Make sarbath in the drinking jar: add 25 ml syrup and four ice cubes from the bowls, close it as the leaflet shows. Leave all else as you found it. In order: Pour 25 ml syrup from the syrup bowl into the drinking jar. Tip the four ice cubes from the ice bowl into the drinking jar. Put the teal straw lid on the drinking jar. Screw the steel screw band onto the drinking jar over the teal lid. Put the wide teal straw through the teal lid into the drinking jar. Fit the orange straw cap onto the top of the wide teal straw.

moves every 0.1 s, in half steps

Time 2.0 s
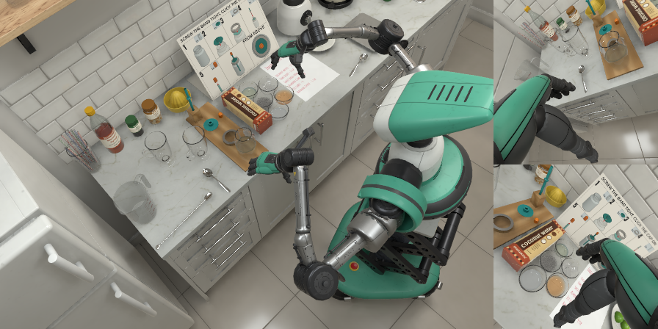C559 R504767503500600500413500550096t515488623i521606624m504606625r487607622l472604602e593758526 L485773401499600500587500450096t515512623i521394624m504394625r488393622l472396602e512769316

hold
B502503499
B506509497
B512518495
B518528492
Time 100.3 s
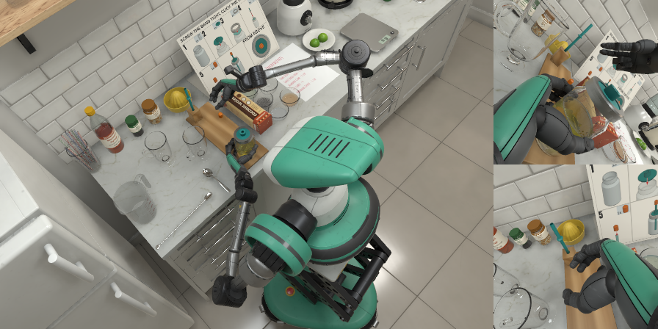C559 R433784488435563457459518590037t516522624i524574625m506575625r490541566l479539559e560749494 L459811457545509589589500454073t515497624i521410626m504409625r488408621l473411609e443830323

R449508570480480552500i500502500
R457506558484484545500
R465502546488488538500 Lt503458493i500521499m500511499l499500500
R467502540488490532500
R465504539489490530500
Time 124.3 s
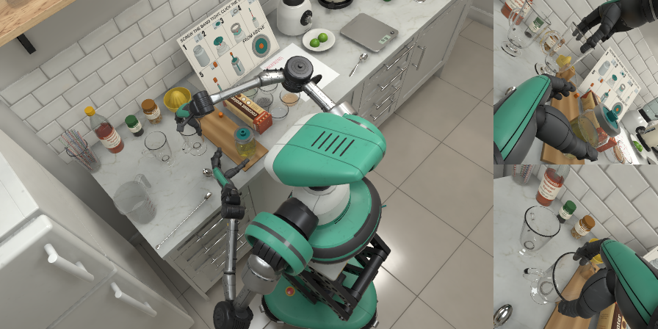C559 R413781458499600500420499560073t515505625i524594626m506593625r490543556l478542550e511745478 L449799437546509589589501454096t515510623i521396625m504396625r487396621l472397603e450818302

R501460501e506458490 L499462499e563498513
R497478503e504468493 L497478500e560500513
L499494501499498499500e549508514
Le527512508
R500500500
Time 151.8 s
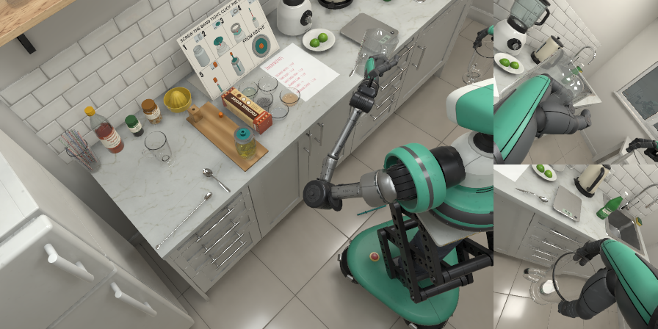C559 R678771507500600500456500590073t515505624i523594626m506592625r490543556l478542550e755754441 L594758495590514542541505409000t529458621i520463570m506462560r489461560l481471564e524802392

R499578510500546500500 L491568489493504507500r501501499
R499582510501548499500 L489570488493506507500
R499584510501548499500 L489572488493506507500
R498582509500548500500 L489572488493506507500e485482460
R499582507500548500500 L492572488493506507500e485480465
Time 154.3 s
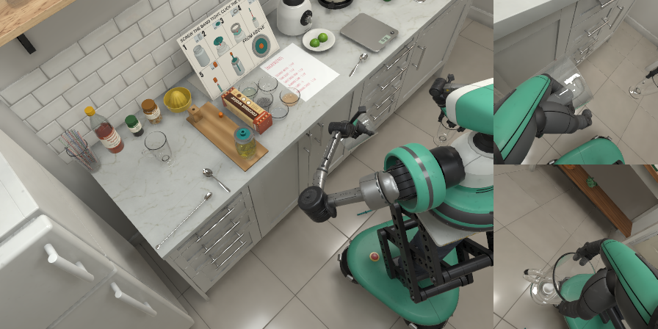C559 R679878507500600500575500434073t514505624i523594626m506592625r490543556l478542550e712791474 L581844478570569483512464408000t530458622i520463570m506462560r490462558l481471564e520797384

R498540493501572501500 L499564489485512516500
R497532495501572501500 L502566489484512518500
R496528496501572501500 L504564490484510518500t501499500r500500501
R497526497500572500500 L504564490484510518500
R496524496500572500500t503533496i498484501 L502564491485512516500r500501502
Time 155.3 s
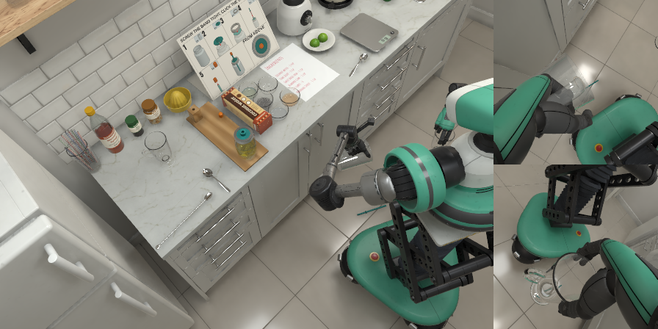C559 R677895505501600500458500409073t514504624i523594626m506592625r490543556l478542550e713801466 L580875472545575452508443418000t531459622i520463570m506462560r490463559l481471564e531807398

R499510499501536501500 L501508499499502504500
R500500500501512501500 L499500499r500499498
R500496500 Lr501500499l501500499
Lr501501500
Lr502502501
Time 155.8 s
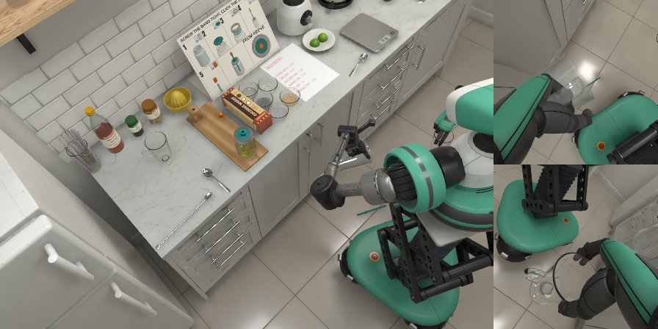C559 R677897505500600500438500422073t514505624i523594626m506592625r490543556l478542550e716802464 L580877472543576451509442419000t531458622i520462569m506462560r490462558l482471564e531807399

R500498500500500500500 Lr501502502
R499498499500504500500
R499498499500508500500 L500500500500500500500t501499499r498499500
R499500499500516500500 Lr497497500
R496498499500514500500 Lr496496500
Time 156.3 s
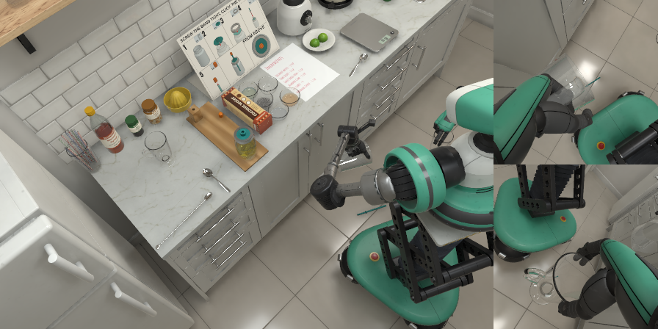C559 R677897505500600500434500424073t514504624i523594626m506592625r490543556l478542550e717802464 L580878472543575450508442419000t532458622i520462569m506462560r491463559l482471563e531807399

Lr497496500
hold
L500500500500500500500i501499498m500499502r501499499l500498500
Li501498496m499498504r503501499l500497498
Lt500499500r504503499
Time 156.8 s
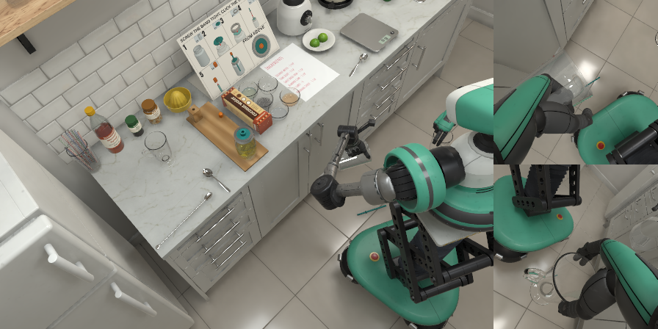C559 R676897505500600500431500428073t514505624i523594626m506592625r490543556l478542550e717802463 L580878472543575450508442419000t532458621i520461567m506461562r489461558l480469563e531808399

Li500498496r504504500l500499499
Li500498496m500498501r504504500l500499500
Li500498496r501502501l500499499
Li500497497m501497501r498499500l500499499
Li500497498r497497500l499499499
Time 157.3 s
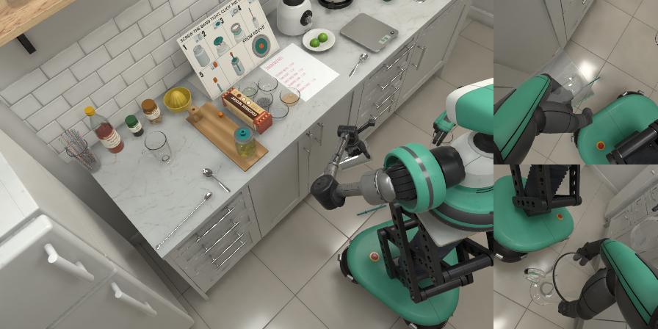C559 R676897505500600500431500428073t514505624i523594626m506592625r490543556l478542550e717802463 L580878472543575450508442419000t532457621i521458562m506459564r493465559l480467561e531808399

Ll499499499
Li500499501l500499499
Li499501503m499501500l500499499
Li499502503m498502499l500499499
Li500503502m498503499l499498499
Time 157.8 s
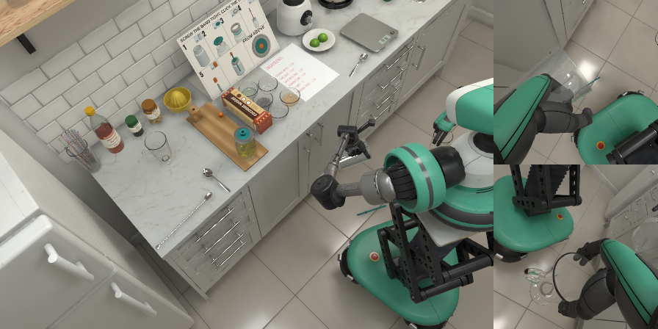C559 R676897505500600500431500428073t514505624i523594626m506592625r490543556l478542550e717802463 L580878472543575450508442419000t532457621i520457565m505459564r491462558l479466560e531808399

Li501504501m498503499
Li501503499m500501499
Li501501497m501499500l500499499
Li501498495l500499499
Li500498497l499498499
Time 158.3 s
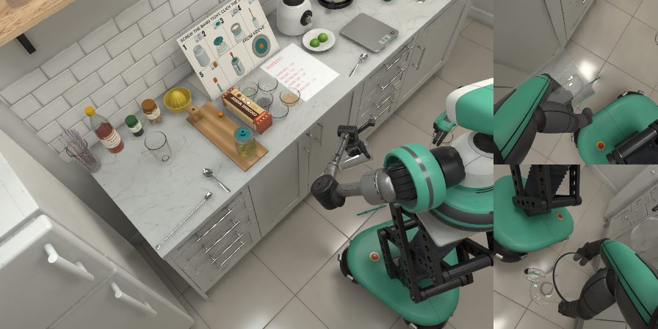C559 R676897505500600500431500428073t514505624i523594626m506592625r490543556l478542550e717802463 L580878472543575450508442419000t532457621i521460563m505461563r490462558l478464559e531808399

Li499496498m501498501
Li498496500m501497501l500499500
Li498496502m502497501
Li499498504m501498501
Li500500505m500500501
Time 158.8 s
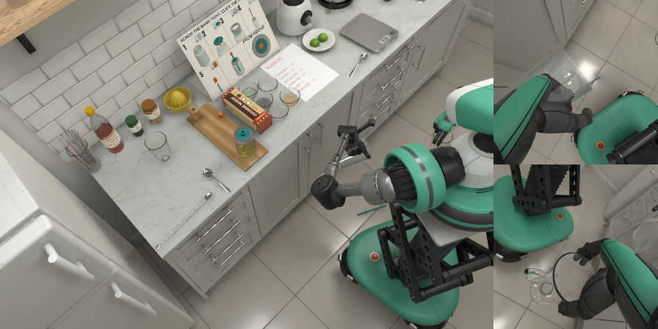C559 R676897505500600500431500428073t514505624i523594626m506592625r490543556l478542550e717802463 L580878472543575450508442419000t532457621i519455563m506458565r490462558l477463559e531808399

Li502502504m499502500
Li502504501m499502499
Li502505498l499499499
Rt501535495i499483501m501484498 Li502504496
Li501501494
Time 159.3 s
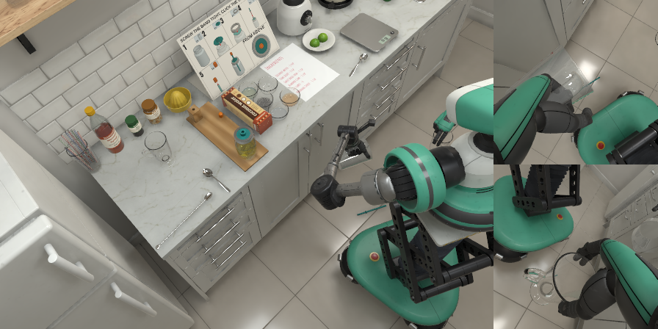C559 R676897505500600500431500428073t514504624i523594626m506592625r490543556l478542550e717802463 L580878472543575450508442419000t532457621i522461565m506460564r490462558l477462558e531808399

Li499499494l500499500
Li497498496
Li498496499
Li498495502m500500499
Li499496504
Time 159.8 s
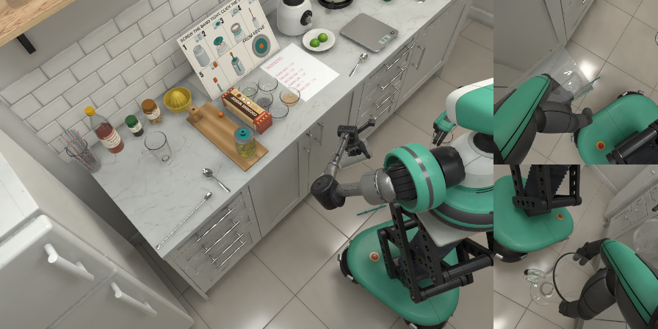C559 R676897505500600500431500428073t513505624i523594626m507592625r490543556l478542550e717802463 L580878472543575450508442419000t532457621i520457561m506460564r490462558l477462558e531808399

Rt503534495 Li500498505
Li501501506
Li502502504m500500501
Li502504501
Li502505497
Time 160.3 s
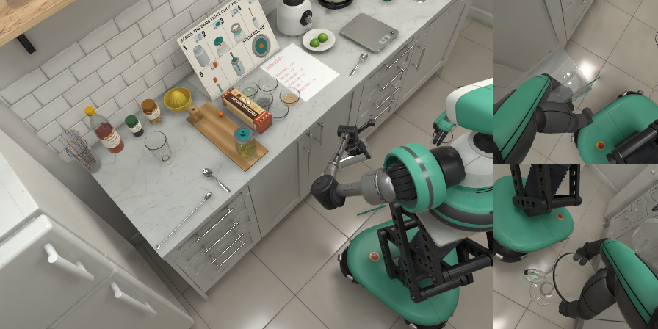C559 R676897505500600500431500428073t513505624i523594626m507592625r490543556l478542550e717802463 L580878472543575450508442419000t532457621i521457568m506460564r490462558l477462558e531808399

Rt504534495 Li502503495
Li501501494
Li499499494
Li497498496
Li498496499
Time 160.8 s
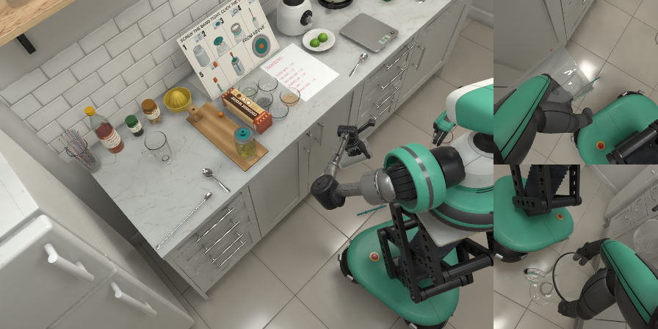C559 R676897505500600500431500428073t515504624i523594626m507592625r490543556l478542550e717802463 L580878472543575450508442419000t532457621i521459560m506460564r490462558l477462558e531808399

Li499503503m500502505r500502506l501500505
Li502503503m500501506r500501507l500499507
Lm500501506r500501506l500499507
Li503503503m500502505r500502505l500498507
Li503503503l500499506
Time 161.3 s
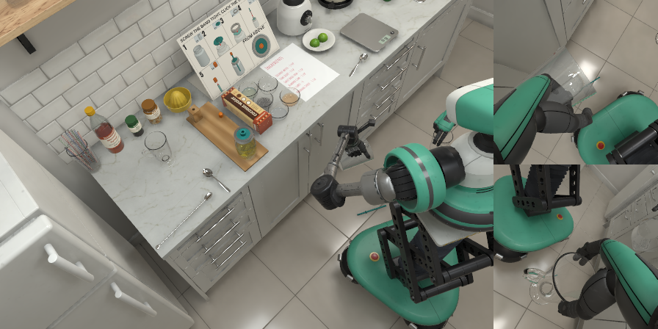C559 R676897505500600500431500428073t515504624i523594626m507592625r490543556l478542550e717802463 L580878472543575450508442419000t532457621i522461563m506462571r491464566l477461566e531808399

Li502503502m500503503r500502504l501500504
Li500504502m500502504r500502504l502503501
Lt500499500i497504501m500502504r500502504l502505499
Lm501502505r500502503l502505499
Li496504501m501501505r500502502l501505499
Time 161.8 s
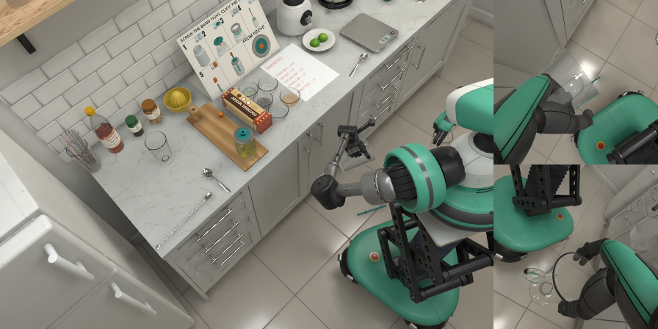C559 R676897505500600500431500428073t515504624i523594626m507592625r490543556l478542550e717802463 L581878472543575450508442419000t532459622i522464565m506466577r491468572l479465570e531808399

Li496503501l500504500
Lm500499500l500502502
Li498503501m499498497l499499506
Li500503501m498498496l499496507
R494498500500502500500 Li503504502m498498496l500495504
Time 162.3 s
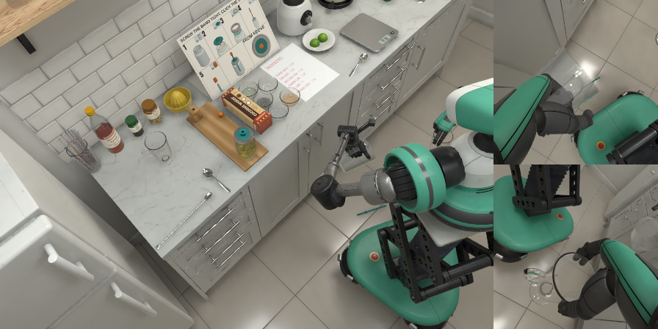C559 R676897505500600500431500428073t515504624i523594626m507592625r490543556l478542550e717802463 L580878472543575450508442419000t532460622i519464566m506465577r491469573l478467575e531808399

R480502504500510500500 Lm499499496l500495501
R462506507500520500500e486500509 Lt500497499i503503502m501500499l501497499
R445510508500528500500e484496512 Li503503503m502501502l501499496
R434510511500536500500e485494514 Lm501501503l501502494
R430512507500546500500e491494510 Li501503503l501503493
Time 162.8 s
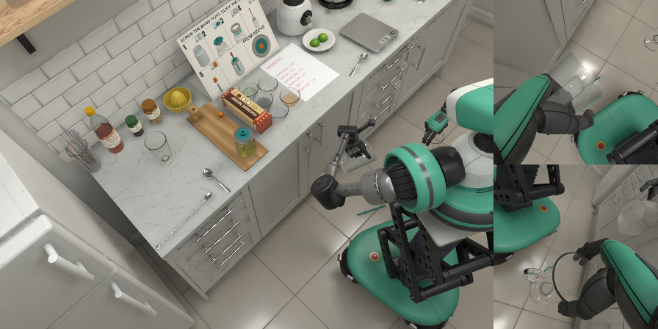C559 R666900507500600499418500443073t515504624i523594626m507592625r490543556l478542550e714802465 L580878472543575450508442419000t533460622i523465567m506465576r491469573l479463573e531808399

R431510506501552501500e499490510 Li498503502l500504495
R435510504501554501500e505486510 Li496503501m500500501l500505497
R445512502501556501500e508484509 Lm500500502l499504500
R456512498501560501500e512482511 Li496503501l499502503
R469510496501560501500e511476512 Li497504500l499498507
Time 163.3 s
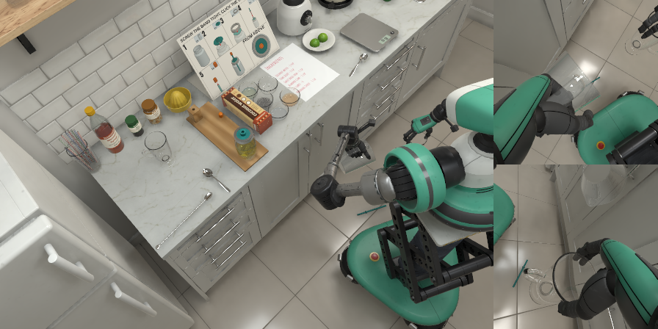C559 R650904508500600499401500490073t515504624i523594626m507592625r490543556l478542550e714799468 L580878472543575450508442419000t532460622i520465567m506466577r491469573l478469570e531808399

R480514493501558501500e506474514 Li499504500m499499501l500496507
R491514492501556501500e501474517 Li502505500l501495504
R504518490501556501500e500478516 Li503505500m499498499l500495501
R512518489501554501500 Li503504500m500499498l500496499
R522520487500552500500e510502495 Li503504500m501499497l501498497
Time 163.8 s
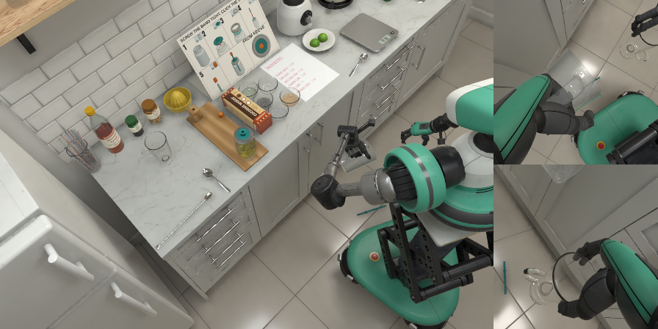C559 R648909506499600500409500541073t515504624i523594626m507592625r490543556l478542550e714793471 L580878472543575450508442419000t533462622i521465567m505465576r491469573l478462576e532807399

R530522484500554500500e520516480 Li503504501m502500498l502501494
R541524481501552499500 Li502504501m501501500l502503494
R541520481501546499500 Li500504501l501504495
R536514484500536500500 Li498504501m499502503l500505498
R525510487500524500500 Li496503501m499501504l500505499
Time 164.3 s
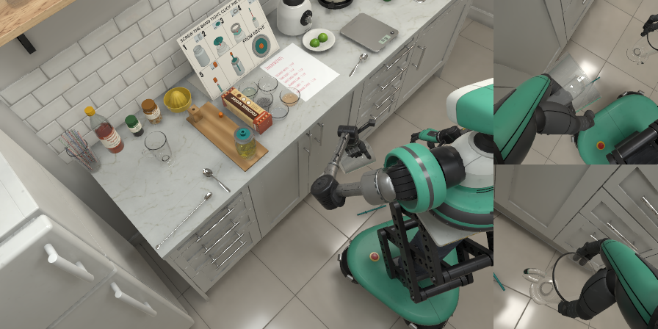C559 R658915502500600500435500576073t515504624i523594626m507592625r490543556l478542550e720798465 L581878472543575450508442419000t533462622i523465567m506466576r491469573l479466570e532807399

R512504492500512500500e505504497 Lm498500505l499504501
Re500498503 Li496503501l499500504
Li498503501m500498501l499496506
Li500504501m501497498l500495504
Li503504501m502498497l500495501
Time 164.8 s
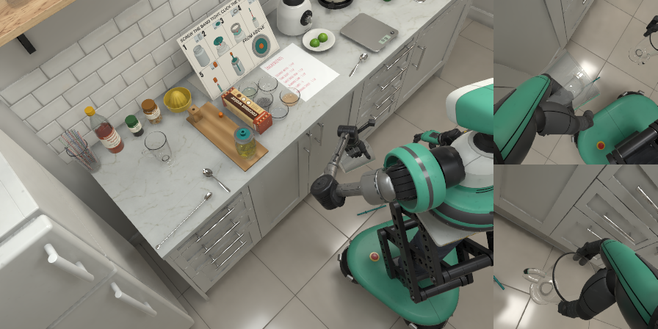C559 R659915501500600500439500579073t515504624i523594626m507592625r490543556l478542550e721798464 L580878472543575450508442419000t532461622i519465568m505465579r491469573l478466575e531807399

R501498499 Lm503498496l500495500
R501502499 L499502499i503504500m503499495l501497498
R501510499e509518490 L500510497i503504500m502501496l502500496e501516496
R499518499e516534485 L501520499i503504500m499502500l502503495e502532494
R501530496e519544485 L501530499m498502503l501504497e501544496
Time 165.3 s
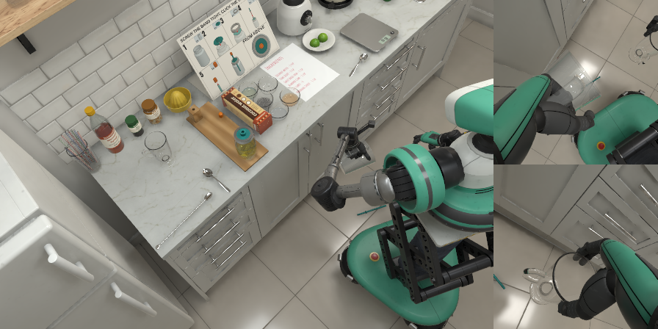C559 R659917500500600500439500579073t515504624i523594626m507592625r490543556l478542550e722802462 L580880472543575450508442419000t533462622i523466568m508464573r491469573l479462573e532811398

R500534500e516550488 L500536500500500500500i500505500l500505499e499548499
R501544499e513556488 L499544499i498505499m498500503l500505499e499552499
R501550499e509562487 L499552499i496504499m498499503l499504500e501556499
R499552499e506562487 L500552500500500500500i496504499m498499504l499501502e501554499
R499544499500500500500e508554491 L501546499i496504499l499498504e497552500
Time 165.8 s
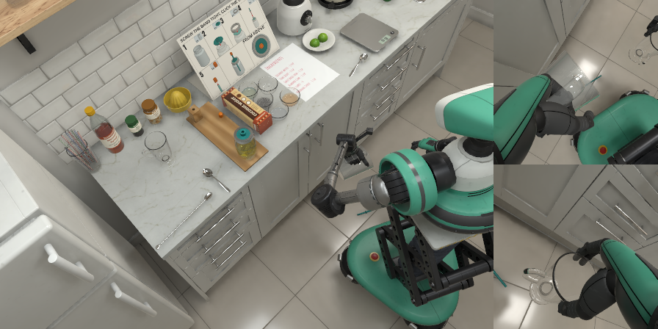C559 R660931500500600499439501579073t515504624i523594626m507592625r490543556l478542550e724818459 L581893471543575450508441420000t533462622i520466568m505466577r491469573l478469572e532825398

R499538499e511550497 L500540500m501499502l500495503e494548500
R501540499e511548497 L499540499i500505500m502498499l501494501e494550500
R501542499e508550497 L500542500i503505500m503498497l500495501e494550500
R501538499499500501500e510548498 L500540500500500500500i503504501m503499495l500496499e494550500
R501540499e510548498 L500540500i503504501m503500495l501499497e494550500
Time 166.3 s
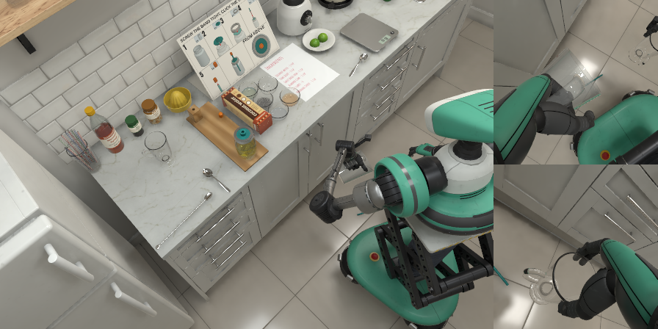C559 R660943499500600499439501579073t515504624i523594626m507592625r490543556l478542550e727831458 L581905472543575450508441420000t533462622i521466568m507464576r491469573l478462575e531838398

R499540499500500500500e508548499 L500540497i503504501m500502498l502502495e493550499
R499542499e507550498 L499542499i503504501m498502502l502504497e494550500
R500538500e510548498 L500540500l500505499e493550502
R500538500e511546499 L500540500i501504501l500505499e493550502
R501540499e508548499 L500540500500500500500i498504501m499499502l500505500e493552502
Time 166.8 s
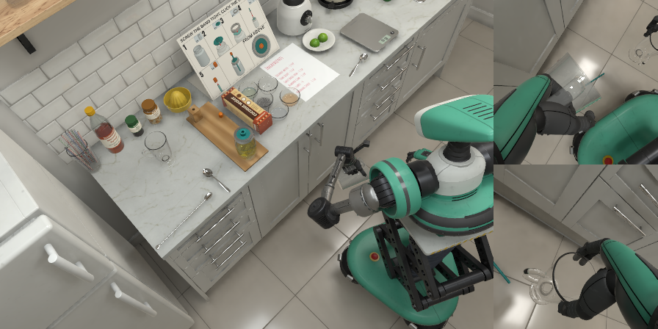C559 R660954499500600499439501579073t515504624i523594626m507592625r490543556l478542550e729844458 L581916471543575449508441420000t534463622i523466568m506466576r491469573l479467571e529851398

R499538499e508548499 L499540499i497504500m499499502l499502502e493550502
R500540500e508548499 L499540499i496504500m499498503l499499503e492550501
R500538500e510548501 L500538500i496504500l499495503e492550501
R500538500e511548499 L500538500l501494501e493552502
R499536501e511548499 L500538500i500505499m500499500l500494501e492552501
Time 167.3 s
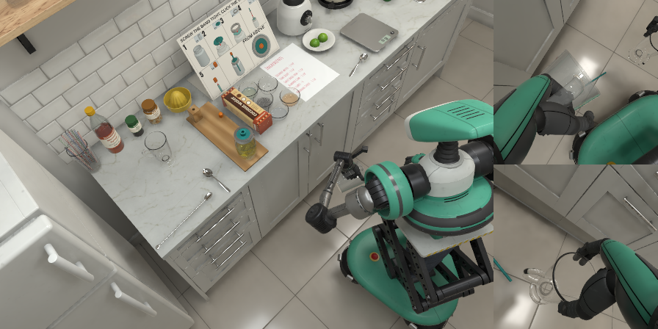C559 R660965499500600499439501579073t515504624i523594626m507592625r490543556l478542550e731857457 L581927471543574449508441420000t532462622i519466569m505465578r491469573l478465574e527865398

R501540499e510550498 L500542500i503505499m501500498l500496499e493554502
R500540500e508550499 L499542501m502501497l501498498e493554502
R500538500e508548499 L500538500i503505500m502502497l502502496e492552501
R499536501e508548497 L500536500i503505500m500501500l502504497e492552501
R499536501e508548497 L499536501i504505500l501505499e492552501
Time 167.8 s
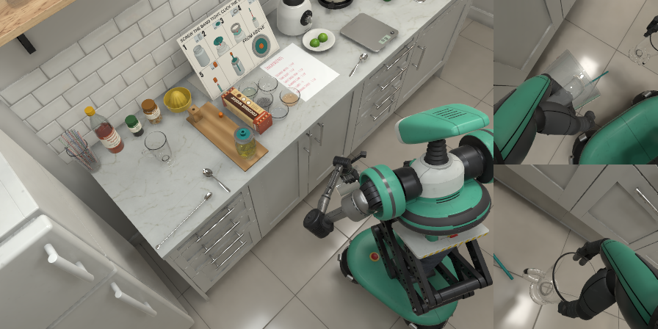C559 R660976499500600499439501579073t515504624i523594626m507592625r490543556l478542550e733871457 L581938471543574449508441420000t534463622i522466569m507466575r491469573l479464572e525879399

R499534501e508548497 L499536501501500501500i503505500l500505499e492552501
R499528501501500501500e511544497 L499530501i501505500l500505500e490552502
R497520503e513536498 L499520501i498504500m499499502l499503501e490546502
R497510503e507526493 L499510501i496504500l499499502e494530500
R499500504e502514489 L499500501501500501500i496504500l499495502e499512499
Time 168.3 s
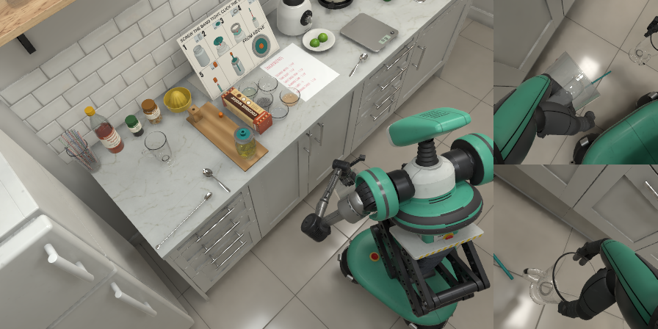C559 R659983500500600499439501579073t515504624i523594626m507592625r490543556l478542550e736881456 L580945472543575450508441420000t533463622i522466569m505466577r491469573l478469573e523892399

R500496500e498504490 Li496504500m500499501l500495501
Re498502496 Li498504499m501499500l500494501
Li500505499m501500499l500495500
R501502499500500500500 Li503505499m502501498l501497499
Lm501501499l502501497
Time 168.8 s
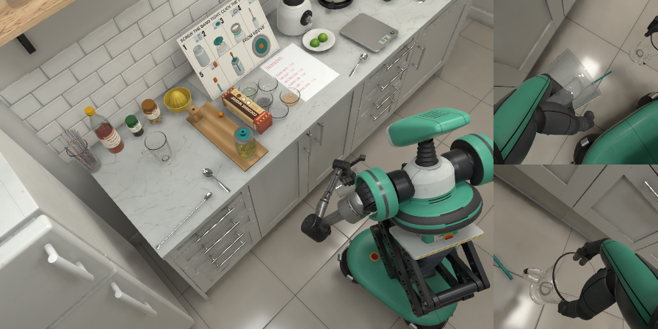C559 R659983501500600500439500579073t515504624i523594626m507592625r490543556l478542550e736882455 L580945472543575450508442419000t533463622i520466569m506465577r491469573l478461574e523892399

Li503505500m500501500l503504497
Li503505500l501505499
Li504505500m499500500l500505499
Li503505500l500505499
Li501505500m499499500l499503500
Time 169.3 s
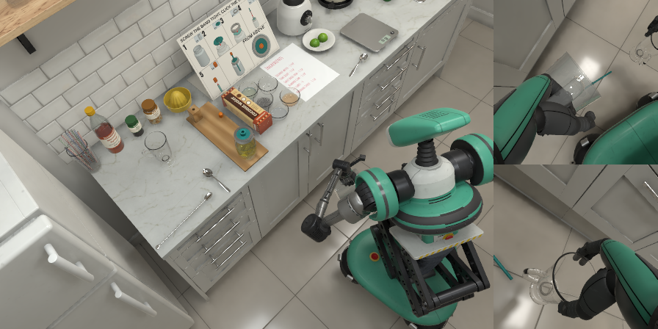C559 R660983501500600500439500579073t515504624i523594626m507592625r490543556l478542550e736882454 L580945472543575450508442419000t534464622i523467569m506466576r491470573l479468572e523892399

Li498505500l499500501
Li496504500m499498501l499496502
Ll500495501
Li496504499m500499501l500494501
Lm501501501l500495500
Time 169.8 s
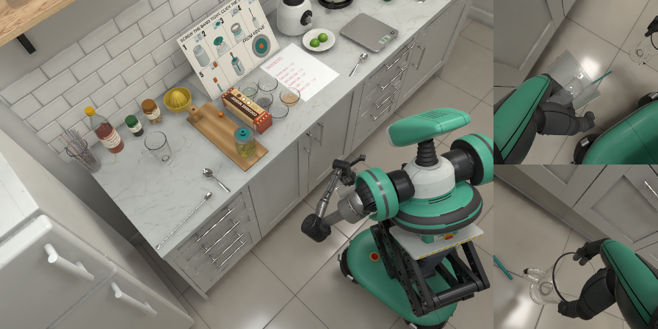C559 R660983501500600500439500579073t515504624i523594626m507592625r490543556l478542550e736882454 L580945472543575450508442419000t533463622i520466569m505464577r491469573l478465574e523892399

Rt503533496i499484501m499484499 Li499505499m502502501l501497499
Li503505499m502502500l502500499
Lm500501499l503504498
Rt503534495m500484498 Li503505499m499500499l502505499
Li503505499l500505499
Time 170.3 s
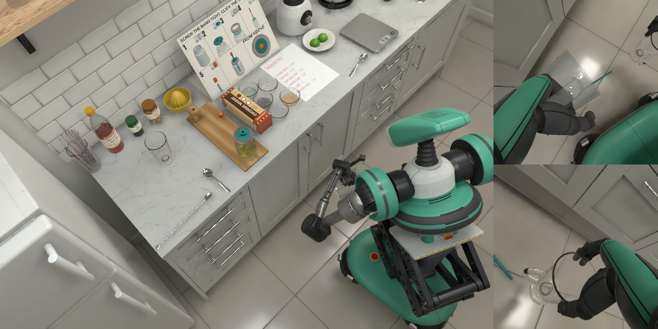C559 R660983501500600500439500579073t515504624i523594626m506592626r490543556l478542550e736882454 L580945472543575450508442419000t534464622i521467569m506466577r491470573l479465573e523892399

Li504505500l500505499
Li503505499m500499500l499503499
Li501505499l499500499
Li498505499m500498500l499496500
R499498499 L500502500i496505499l500495501
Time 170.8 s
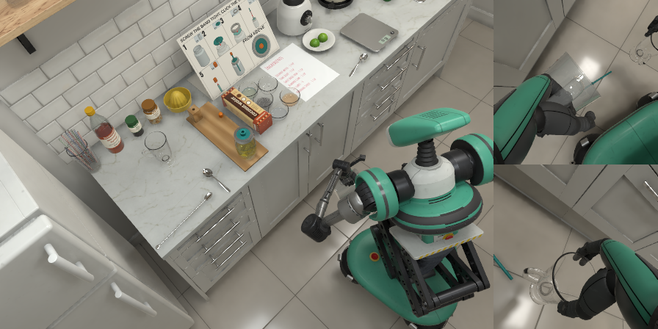C559 R660983501500600500439500579073t516504624i524594626m506592625r490543556l478542550e736882454 L580945472543575450508442419000t534464622i523467569m506465576r491469573l478468572e523892399

R499502499500498500500 L501506499l500494501
R499506499500496500500t501534495 L500512497i496504499m500500501l500495501
R497510500500492500500 L501520496m500501501l501496501
R496516499500490500500 L501528496499500501500i499505499m500501500l502500501
R496522496501488501500 L501538493499502504500i502505500l502504500
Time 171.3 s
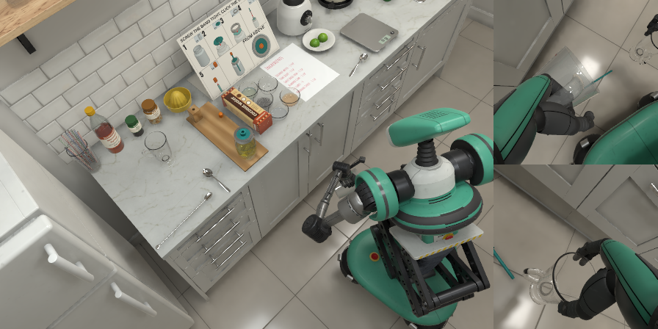C559 R659985501500600500436500577073t515504624i524594626m506592625r490543556l478542550e734883455 L581949471543575450508441419000t533463622i519467569m506465577r491469573l478461574e524893399

R494528495501486501500 L502546491499502504500i503505500l501505499
R493532496500484500500 L502552491499502504500i503505500l501505499
R491534498500484500500 L502556491496502504500i503505500l500505498
R491534498500482500500 L502556491i503505500m500501500l499504497
R493536496500482500500 L504556490499502504500i503505499l498501497
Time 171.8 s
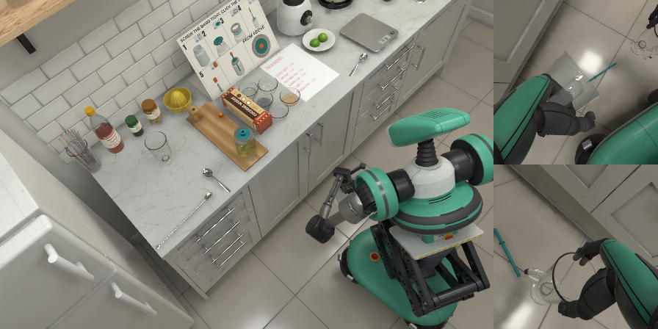C559 R657995499500600500425500566073t515504624i524594626m506592625r490543556l478542550e730888458 L581964469539575446509439421000t534464622i522467570m506466576r491469573l478469573e528896399

R493534496500482500500 L502556491499502504500i502505499l499497499
R491534495500482500500 L502556491498502506500i500505499m500500501l500495501
R493534496500482500500 L502558491498502506500i497505499l501494501
R493536496500482500500 L502558491499502504500i496505498m500499500l500495501
R493534496500482500500 L502556491499502504500i496505499l500496502
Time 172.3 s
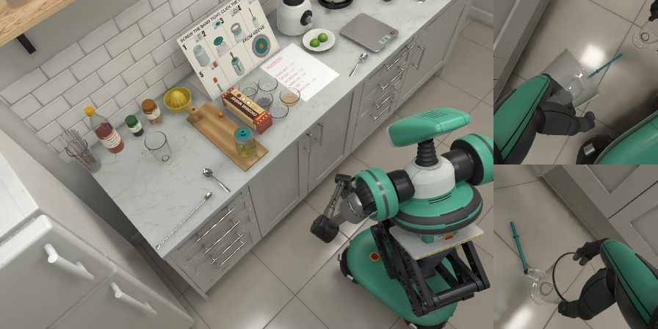C559 R655999498500600500415500552073t515504624i524594626m506592625r490543556l478542550e723892464 L581980467535575443509437423000t533464622i521467569m506466577r491469573l478463572e533900401

R493532496500484500500 L501556490499502504500i496505498l501499503
R494530498500486500500 L504556490499502504500i499505499l502502502
R494526498500486500500 L504558490498502506500i502505499l503504499
R494520498500488500500 L504558490l502505499
R497514497500492500500 L502556491499502504500i503505500l500505497
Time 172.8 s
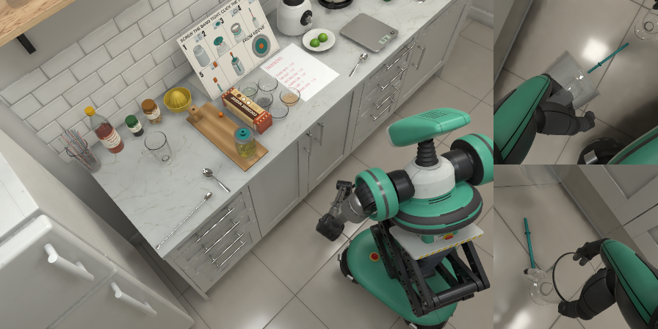C559 R653999498500600500409500541073t515504624i524594626m506592625r490543556l478542550e716895468 L582994464532574441510435424000t533463622i519467569m506465576r491469573l479465575e540904404

R497508497500496500500 L502556491499502504500i503505500l500504496
R500504500500498500500 L502554491498502506500i503505500l499502495
R500500500 L501550490i503505500l498499497
L501542493500500506500m500500501l498496501
L502534494l500495501
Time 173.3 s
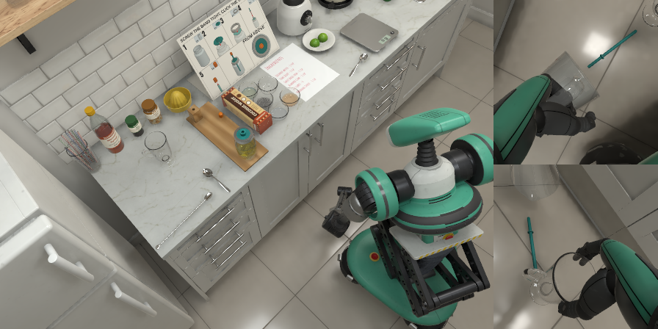C559 R652999498500600500407500538073t515504624i524594626m506592625r490543556l478542550e714896469 L582999462529573438511434426000t534464622i523467570m506466576r491469573l477468570e547907409

L501524496500502503500i499505500l501495502
L500516497i497505499l501495503
L500510500i496505499l501497504
Li496505499m500500499l502500503
L500500500l502505499
